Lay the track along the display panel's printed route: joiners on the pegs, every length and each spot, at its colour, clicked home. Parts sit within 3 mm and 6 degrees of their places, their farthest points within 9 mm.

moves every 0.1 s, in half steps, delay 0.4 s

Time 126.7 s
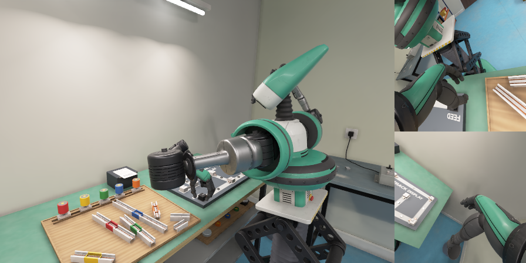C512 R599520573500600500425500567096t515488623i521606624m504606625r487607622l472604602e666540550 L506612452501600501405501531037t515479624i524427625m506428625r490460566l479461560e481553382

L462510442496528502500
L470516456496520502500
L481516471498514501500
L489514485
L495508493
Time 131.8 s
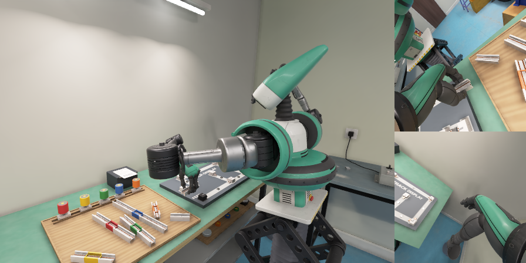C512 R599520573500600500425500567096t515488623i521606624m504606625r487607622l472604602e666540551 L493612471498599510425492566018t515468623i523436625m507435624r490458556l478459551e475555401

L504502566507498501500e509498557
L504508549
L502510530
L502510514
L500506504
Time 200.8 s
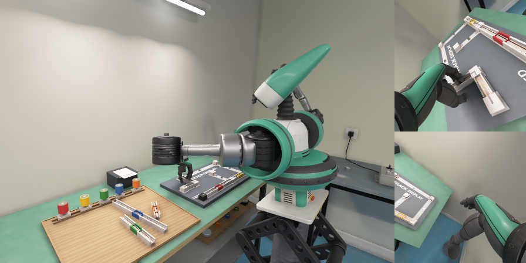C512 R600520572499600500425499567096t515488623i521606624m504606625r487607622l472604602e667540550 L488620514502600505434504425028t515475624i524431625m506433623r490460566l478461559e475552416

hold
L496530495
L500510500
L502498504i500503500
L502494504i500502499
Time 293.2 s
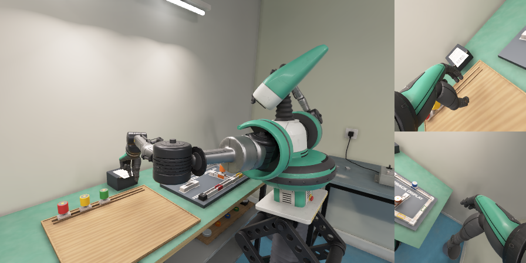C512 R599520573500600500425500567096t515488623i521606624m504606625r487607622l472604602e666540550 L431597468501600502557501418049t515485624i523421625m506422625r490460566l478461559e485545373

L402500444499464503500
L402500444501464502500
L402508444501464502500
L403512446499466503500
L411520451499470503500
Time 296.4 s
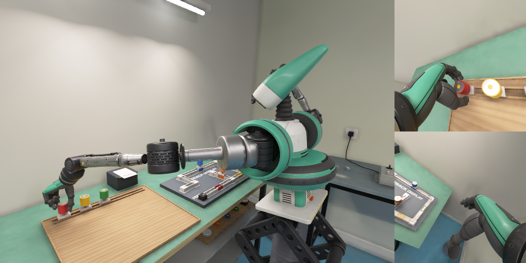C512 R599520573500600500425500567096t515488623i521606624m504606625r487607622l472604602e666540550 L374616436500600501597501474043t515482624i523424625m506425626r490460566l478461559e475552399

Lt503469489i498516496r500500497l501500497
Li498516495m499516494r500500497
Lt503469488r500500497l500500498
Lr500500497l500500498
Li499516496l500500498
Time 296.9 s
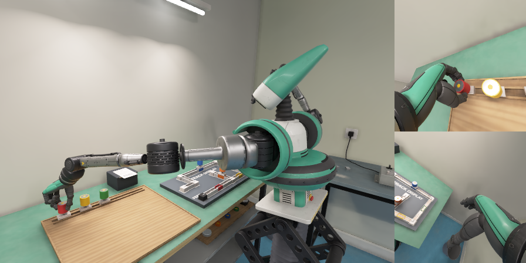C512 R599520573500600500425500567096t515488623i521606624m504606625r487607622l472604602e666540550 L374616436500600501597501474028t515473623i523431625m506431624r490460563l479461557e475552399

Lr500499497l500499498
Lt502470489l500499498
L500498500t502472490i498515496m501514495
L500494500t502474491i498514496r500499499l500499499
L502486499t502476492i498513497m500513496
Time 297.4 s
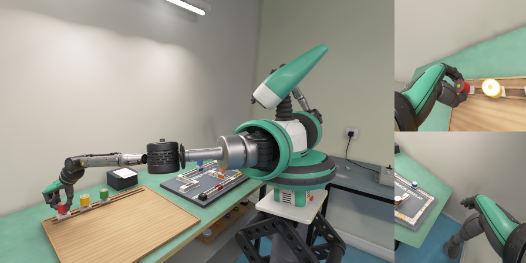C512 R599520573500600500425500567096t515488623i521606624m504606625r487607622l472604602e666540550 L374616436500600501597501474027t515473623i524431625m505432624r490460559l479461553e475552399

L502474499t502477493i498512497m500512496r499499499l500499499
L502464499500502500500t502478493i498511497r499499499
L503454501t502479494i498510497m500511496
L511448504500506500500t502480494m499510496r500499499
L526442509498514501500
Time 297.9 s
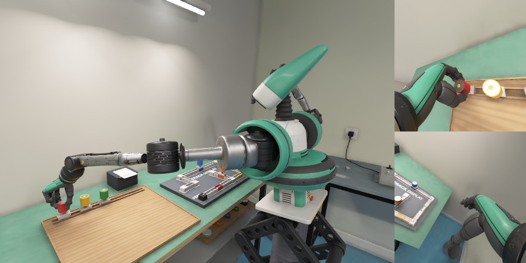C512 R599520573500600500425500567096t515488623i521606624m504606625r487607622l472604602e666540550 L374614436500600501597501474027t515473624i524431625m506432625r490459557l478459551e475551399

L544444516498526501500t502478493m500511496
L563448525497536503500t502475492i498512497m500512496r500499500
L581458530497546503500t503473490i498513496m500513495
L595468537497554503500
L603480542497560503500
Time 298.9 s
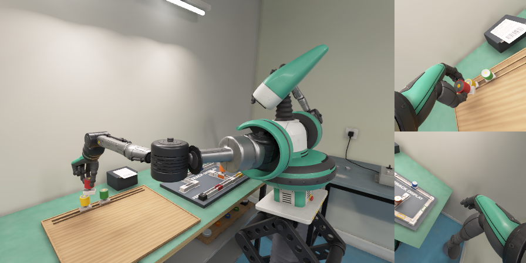C512 R599520573500600500425500567096t515488623i521606624m504606625r487607622l472604602e666540550 L399593445494600499572504430027t515473624i523431625m506432625r490457556l478458551e483545376

L610502544502566504500
L610500542503564503500t502476492
L608500543503564503500i498512497m500512496
L608502543504564505500
L608500543506566504500t502477493
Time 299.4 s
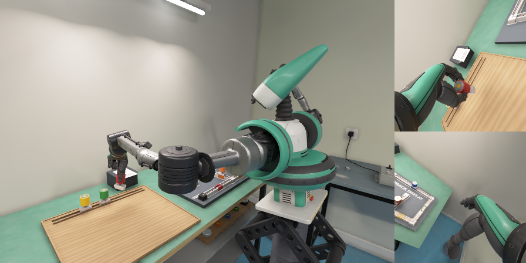C512 R599520573500600500425500567096t515488623i521606624m504606625r487607622l472604602e666540550 L426592456487599503524506403027t515473624i524431625m506432625r490457556l478458551e489547366

L610500542505564502500e491496510
L610500542505564502500e484492518
L608500543507564501500e479490527
L608502543506564499500
L606500543506564499500t502478493i498511497m500511496
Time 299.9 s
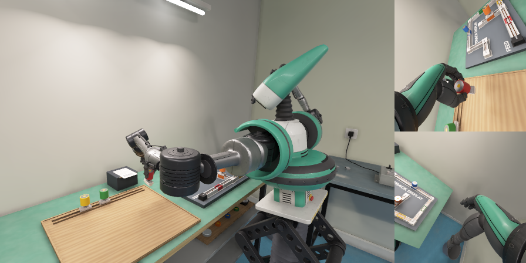C512 R599520573500600500425500567096t515488623i521606624m504606625r487607622l472604602e666540550 L453592466487598514469509405027t515474624i524431625m506432625r490457556l478458551e490547365

L605500542506564499500
L607500541508564499500
L607504541508562499500t502477493
L607510541507562497500e468494577
L605518542507562497500t502476492i499512497m500512495
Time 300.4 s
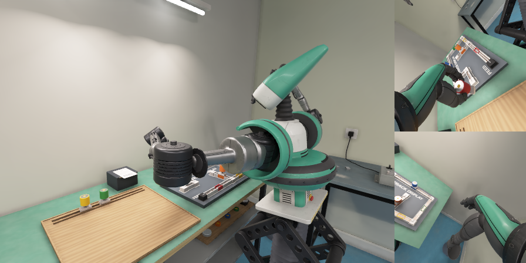C512 R599520573500600500425500567096t515488623i521606624m504606625r487607622l472604602e666540550 L481592477495597524423511437027t515474624i524431625m506432625r490457556l478458551e485545372

L603526542507562497500
L597534538505558496500
L587538534505552496500e487516600
L569536529505542496500e494514587
L553530521504532498500
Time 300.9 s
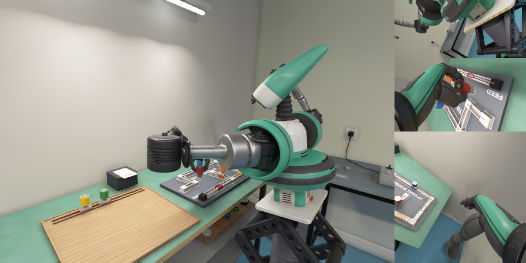C512 R599520573500600500425500567096t515488623i521606624m504606625r487607622l472604602e666540550 L508595488510595528402515487027t515474624i524431625m506432625r490457556l478458551e478545390

L533522512502520499500
L518514505502510499500
L507508501
hold
hold
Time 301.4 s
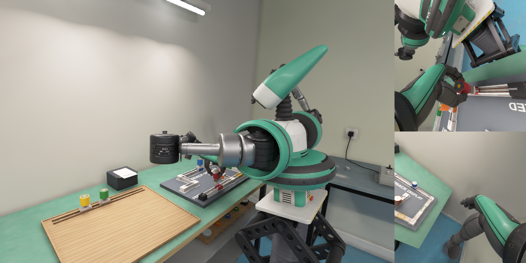C512 R599520573500600500425500567096t515488623i521606624m504606625r487607622l472604602e666540550 L528604495523594525405517526027t515474624i524431625m506432625r490457556l478458551e474548412

L500500500
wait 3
L498504501499496498500
L496510502498492496500
L496516502
L497514499
L498508494498500501500
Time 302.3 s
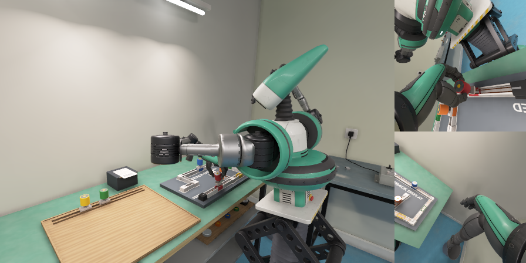C512 R599520573500600500425500567096t515488623i521606624m504606625r487607622l472604602e666540550 L529606496524594525406517528027t515474624i524431625m506432625r490457556l478458551e475550415

L495502493497500503500
L497500497493500505500
L500500500491500508500
L501502502491500508500
L501504502494500507500
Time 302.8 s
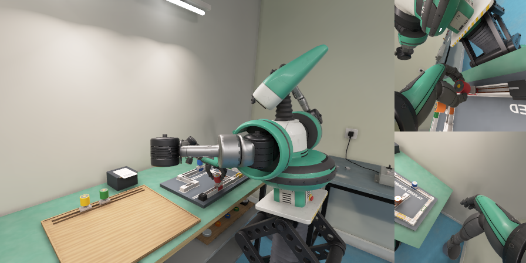C512 R599520573500600500425500567096t515488623i521606624m504606625r487607622l472604602e666540550 L528609496525594524405519524027t515474624i524431625m506432625r490457556l478458551e475552415

L501504502t503475492i497513497
hold
L497502499498500501500
hold
hold
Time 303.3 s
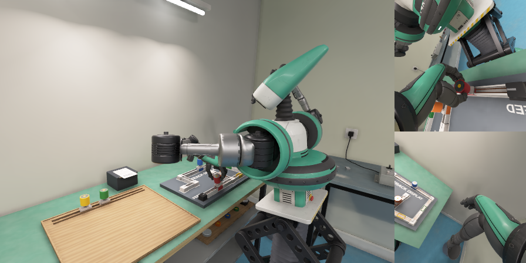C512 R599520573500600500425500567096t515488623i521606624m504606625r487607622l472604602e666540550 L528609495520596519404515523027t515474624i524431625m506432624r490457556l478458551e475550417

L500500500
Lt502481494i499510497m500509497
Lt501494498i500503499m500503499
L499500498t500501500i500499500m500499500
Lt500501500m500499500
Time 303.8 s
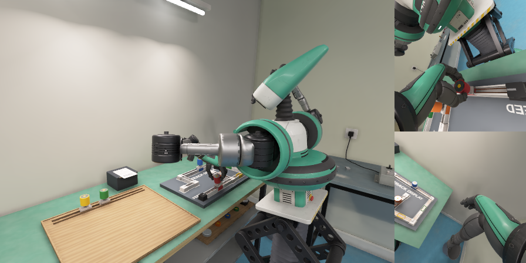C512 R599520573500600500425500567096t515488623i521606624m504606625r487607622l472604602e666540550 L528609495520596518404515523027t515474624i523431625m506432624r490457556l478458551e475550418

Lt500501500i499498500m500498500
Lt500502500i500498500m500498500
Lt500503500i500497500m500497500
hold
L500498500t500502500i500499500m500499500r500501501l500501501
L500494500r500501502
L499490498503504501500m500500501r500502506l501502505e500488500
L498482494504516505500r500501504l501501504
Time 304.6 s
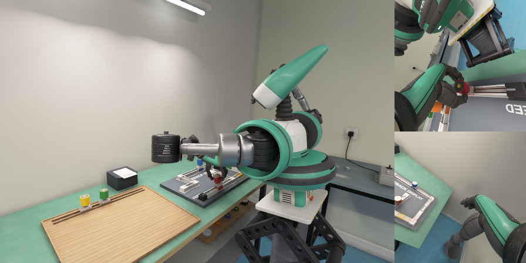C512 R599520573500600500425500567096t515488623i521606624m504606625r487607622l472604602e666540550 L528609495519597518404515523036t515478624i523427625m506427624r490457556l478458551e475550418

L495474493508528508500r500501506
L495472493508534509500r500501505l500500502
L495472493509538511500
L492478497511542510500l500500502
L486484502514542507500r500500501e504486524
L479494511515532500500l500500502
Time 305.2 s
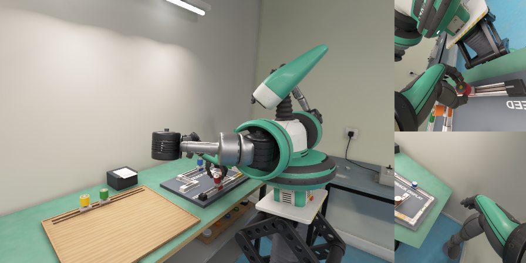C512 R599520573500600500425500567096t515488623i521606624m504606625r487607622l472604602e666540550 L528606494518597519406511533038t515479624i523426625m506427625r490459562l478460555e475547419

L475500517515520494500
L479506516509510492500
L488508512507504495500l501500501
L496508506
L503506503498500501500
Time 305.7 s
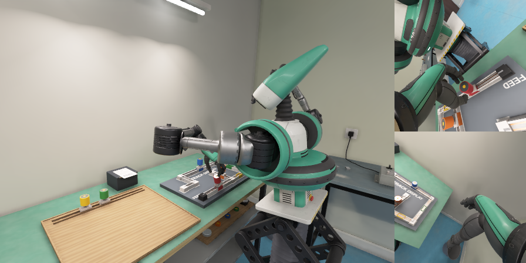C512 R599521573500600500425500567096t515488623i521606624m504606625r487607622l472604602e666540551 L525601495519595524422500562038t515479624i523426625m506427625r490460566l478460558e476545423

L509504505491500508500
L514504511483500516500
L518502521476500521500e519476564
L521502524474500525500i501500500m501499500e526474576
L521504524474500525500e530478574
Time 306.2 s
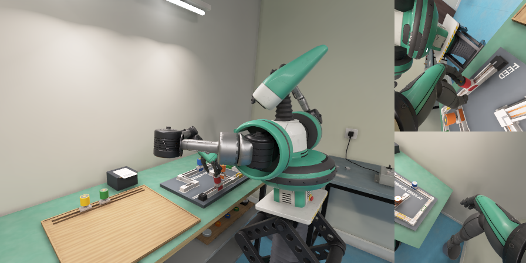C512 R599520573500600500425500567096t515488623i521606624m504606625r487607622l472604602e666540551 L522603498524593527425500566038t515479624i523426625m506427625r490460566l479461559e476547424

L518508521476500521500e530486565
L510514513485500515500e522496545
L505520507493500509500m500498501
L501524502i500500501
L498530501i500499501
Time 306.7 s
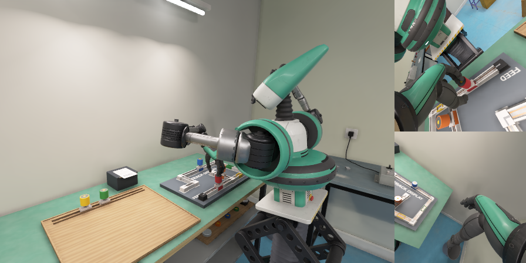C512 R599520573500600500425500567096t515488623i521606624m504606625r487607622l472604602e666540550 L526603501508599508425500566037t515479624i524427625m507427625r490460566l479461559e481542440

L499530498m499497501
L499530498i500498502m499497502
Lm499495502
Li500496502
L498530501i500495502m500494502
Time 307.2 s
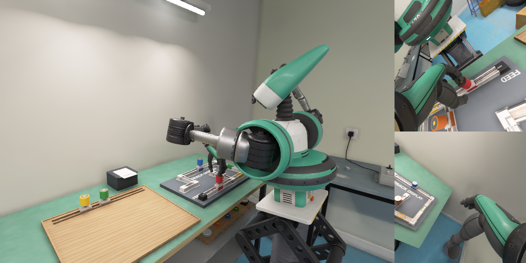C512 R599520572499600500425500567096t515488623i521606624m504606625r487607622l472604602e666540550 L528604503501600500425501566036t515479624i524428624m507428624r490460566l479461559e484542446

Li500494502m500494502
Li500493502m501493502
L496522502m501493503
L494506502i500492503m501492503
L494496502
L496494502
L499488498503498501500
L499476498i500503499m500499500e499480494
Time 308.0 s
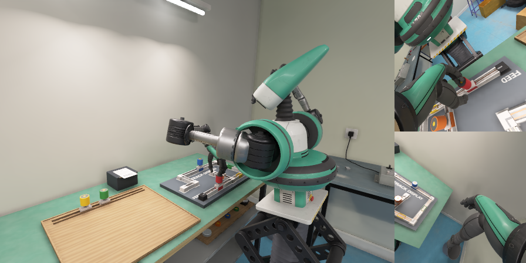C512 R599520572500600500425500567096t515488623i521606624m504606625r487607622l472604602e666540550 L528604503502600499425502567036t515479624i524428625m506428625r490460566l479461559e484542446

L489470496500494500500t500505500i500500498m500499498
L479472492500486500500t500506500i500499498
L462482484500476500500m500500499
L447490477500466500500
L431496471500456500500
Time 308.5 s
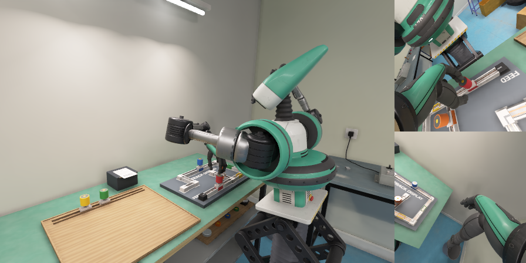C512 R599520572500600500425500567096t515488623i521606624m504606625r487607622l472604602e666540551 L527600503501600501425500566042t515479624i524424627m507421627r490460566l479461559e484540445

L418498466500448500500e473498413
L409500461499442498500e477498407
L405500461499438498500e484500407
L405502461498438501500
L405498461498438501500
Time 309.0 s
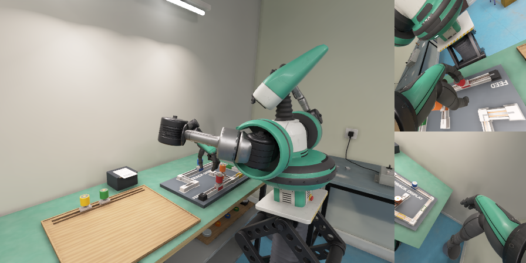C512 R599520573500600500425500567096t515488623i521606624m504606625r487607622l472604602e666540550 L514597498501600501409500542049t514485624i524422625m507421626r490460566l479461559e479539433

L405502461498438501500
L403500462500438500500e505504421
L403500463500438500500e508504429
L405500463500438500500e510506437
L405500463498440501500e513502444
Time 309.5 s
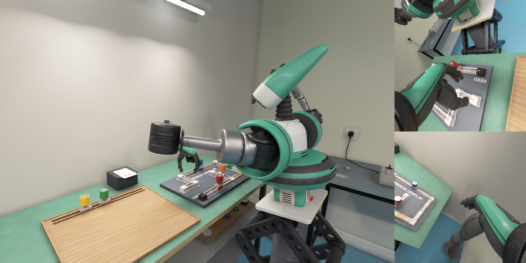C512 R599520573500600500425500567096t515488623i521606624m504606625r487607622l472604602e666540550 L490597488501600500401501490049t514485624i524422625m507421626r490460566l479461559e475539410

L404500461499440503500
L405498463499438503500
L405502461500438500500
L403500463500438500500
L403502463498438501500
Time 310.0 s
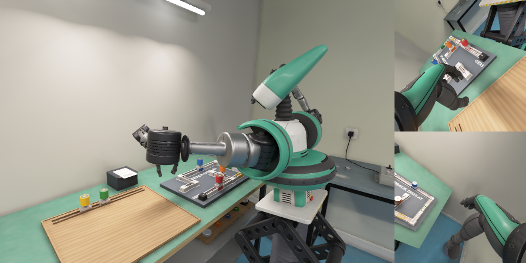C512 R599520573500600500425500567096t515488623i521606624m504606625r487607622l472604602e666540550 L466597479502600500420501440049t514485624i524422625m507421626r490460566l479461559e477541393

L403500463499438503500
L403498463499438503500
L403498463501438502500e505494487
L403500463501438502500
L402500464499438503500
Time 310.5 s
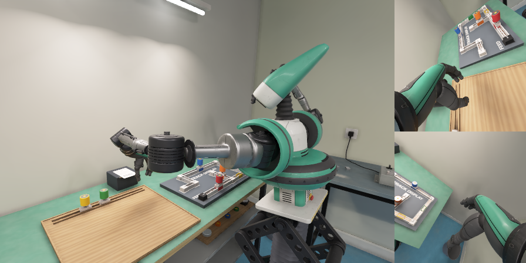C512 R599520573500600500425500567096t515488623i521606624m504606625r487607622l472604602e667540550 L441597469502600500464501407049t514485624i524422625m507421626r490460566l479461559e480542383

L402500464499438503500
L404504465499440503500
L404510465499440503500
L410518467498444501500e488494533
L420526471499450503500
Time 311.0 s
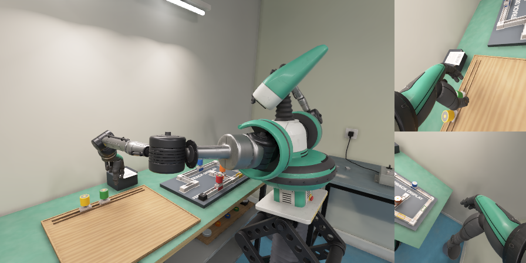C512 R599520573500600500425500567096t515488623i521606624m504606625r487607622l472604602e666540550 L416597460501600501517501402049t514485624i524422625m507421626r490460566l479461559e481542381

L436526478499460503500
L453528483499470503500
L470520491499480503500
L485514496
L495508498
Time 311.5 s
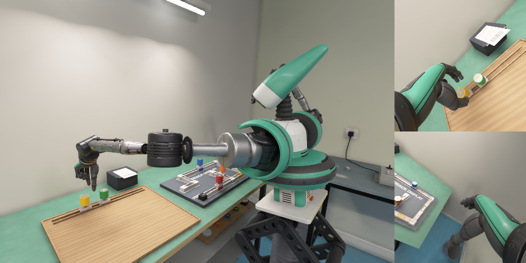C512 R599520573500600500425500567096t515488623i521606624m504606625r487607622l472604602e666540550 L394601452500600501561501421049t514485624i524422625m507421626r490460566l479461559e478542388

L497504499500500500500
hold
hold
hold
L501504502
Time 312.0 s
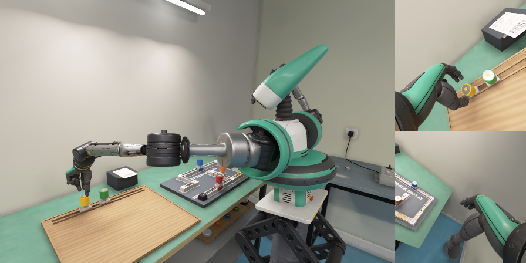C512 R599520573500600500425500567096t515488623i521606624m504606625r487607622l472604602e666540550 L388605450500600501570501429049t514485624i524422625m507421626r490460566l479461559e477543392

L500510500
L500522500500498500500
L500530500
L500536500
L500534500
L499526498
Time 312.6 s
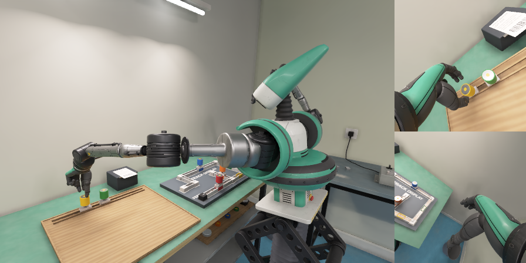C512 R599520573500600500425500567096t515488623i521606624m504606625r487607622l472604602e666540550 L388607450500600501570501429049t514485624i524422625m507421626r490460566l479461559e477544392

L502516499
L500506500
hold
L500500500
Lt501497501i500503500m500503500
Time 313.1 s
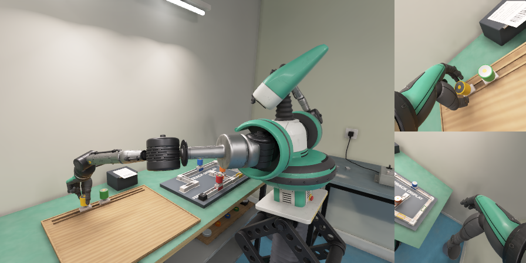C512 R599520573500600500425500567096t515488623i521606624m504606625r487607622l472604602e666540550 L388615450500600501571501430049t514485624i524422625m507421626r490460566l479461559e476547394

Lt501491501i500508500m500509500
Lt500488500i500512500m500512500
Lt500495499i500502500m500503499
Lt501484496i499507498m499508497r500500498l500500498
Lt503473491i498512497m499513495r500500497
Lt503467488i498517496m499517494l500500497
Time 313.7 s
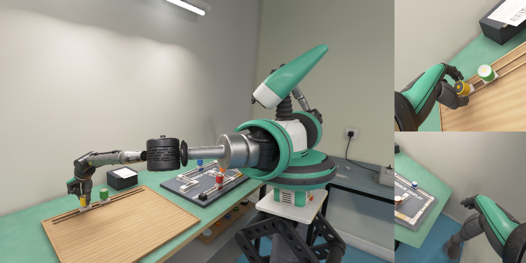C512 R599520573500600500425500567096t515488623i521606624m504606625r487607622l472604602e666540550 L388615450500600501571501430042t515482625i524425625m507425626r490460566l479461559e476548394

Lt503469488r500500497
Lt503468488i498517495m500518493r500500497l501499498
Lt503469488r500500497l501499498
Lt503470489i498516495m500516494r500500497l501499498
Lt502472490i498513496m499515495l500500498
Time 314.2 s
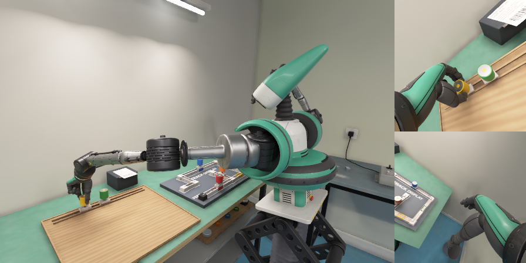C512 R599520573500600500425500567096t515488623i521606624m504606625r487607622l472604602e666540550 L388615450500600501571501430027t515473624i523431625m506431625r490460564l479460557e476548394

L500496500t502476492i499511497m499513496r500499497l500500498
L500494500t502478493m500512496l500500498
L500486500t502479494i499510497m500511496
L502476499t502480494i498509497r499499499l500499498
L502464499t502481495i498509498m500510497r499499499
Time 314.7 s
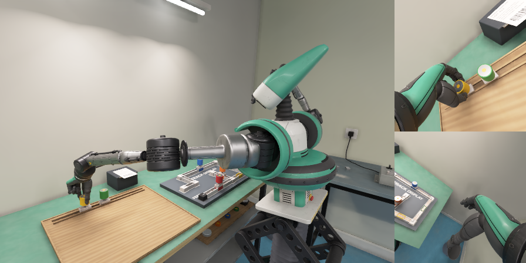C512 R599520573500600500425500567096t515488623i521606624m504606625r487607622l472604602e666540550 L388615450500600501571501430027t515474624i524432625m506431625r490460559l479459554e476548394

L503454501i499508498e503476492
L511446506t502478493i499510497m500511496r500499499
L524440511t502477493i499511497m500512496r500498499
L541440519501500497500t502478493
L558440527503500497500t502477493i498511497m500512495
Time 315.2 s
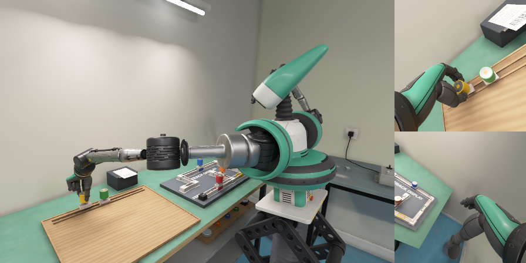C512 R599520573500600500425500567096t515488623i521606624m504606625r487607622l472604602e666540550 L388611450500600501571501430028t515474624i523432625m506431625r490458557l478459551e477546393

L577446536505500496500
Re501500502 L591454543505500496500e521482454
L599466548505500496500e519492459
L605474551504498494500e516506462
L605484550504498494500t502476492m499513496e514510472
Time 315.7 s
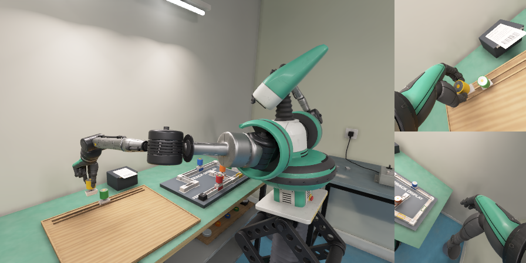C512 R599520573500600500425500567096t515488623i521606624m504606625r487607622l472604602e666540550 L396597453500600502571501430028t515474624i524432625m506431625r490457556l478458551e479539386

L604492549504500494500e511504480
L602498549507500495500i498512497
L602500549507500495500
L605500550504500494500
L605498550504500494500
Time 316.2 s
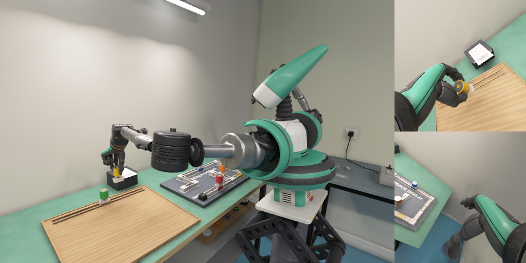C512 R599520573500600500425500567096t515488623i521606624m504606625r487607622l472604602e666540550 L420588465503600506572502431027t515474624i524432625m506431625r490457556l478458551e484539375

L604498549504500494500t502477493i499511497m500512495
L602498549507500495500e494484520
L602500549505498496500t501478494
L602498549505498496500t501479494m500511496
L605498550505500496500i498510497
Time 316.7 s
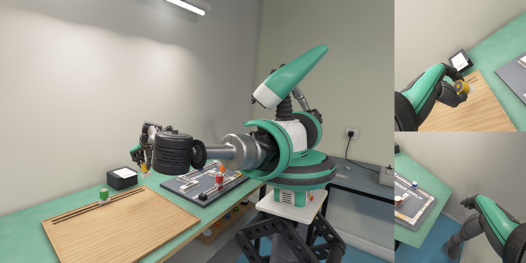C512 R599520573500600500425500567096t515488623i521606624m504606625r487607622l472604602e666540550 L447588478507599510572502431027t515474624i523432625m506431625r490457556l478458551e485539374

L603498551507500495500
L602500549506500493500t502479494e484472559
L602498549e485464565
L604498549505500496500e488466577
L604500549505498496500e489472585
